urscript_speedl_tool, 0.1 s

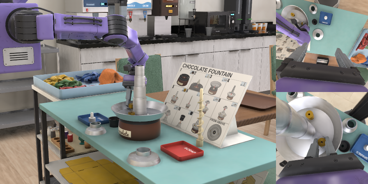R -26 419 1574, -13 87 -48, -96 0 27, 25. L -93 75 1748, 0 100 0, -53 0 85, 94. Base. Camera 537, 0 23 97, 100 0 0

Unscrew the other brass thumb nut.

speedl(in_tool([-0.005, 0.004, -0.003, 0.97, -0.01, -1.70]), a=5) # right
rq_move(209) # right
speedl(in_tool([0.000, 0.000, 0.000, 0.00, 0.00, 0.00]), a=5) # left
rq_move(0) # left
set_base([0.000, 0.000, 0.00])
